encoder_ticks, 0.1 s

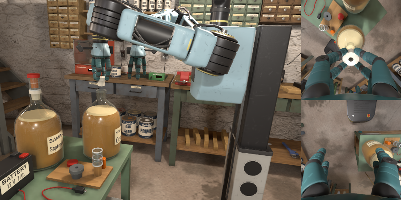R joints 141 45 -127 123 -60 76 153, 379 -161 329, 0 0 -100, 0 100 0, 112, tips 19 -66 131, 19 66 131, -19 66 131, -19 -66 131. L joints 105 14 -93 80 -76 93 16, 484 10 334, 0 0 -100, 64 -77 0, 13, tips 20 14 130, 19 -15 130, -19 -16 130, -19 16 130. Torso joints 733. Base. Camera 123 810 487, 18 -95 -27, -98 -20 4
3647,2560,606,3446,1369,2908,3784,112,19,-66,131,19,66,131,-19,66,131,-19,-66,131,3246,2210,990,2960,1189,3110,2226,13,20,14,130,19,-15,130,-19,-16,130,-19,16,130,733,0,0,2048

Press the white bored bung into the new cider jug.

3647,2560,606,3445,1369,2908,3784,112,19,-66,131,19,66,131,-19,66,131,-19,-66,131,3230,2216,980,2973,1176,3092,2229,0,18,-3,122,21,14,114,-17,13,114,-17,-13,114,733,0,0,2048
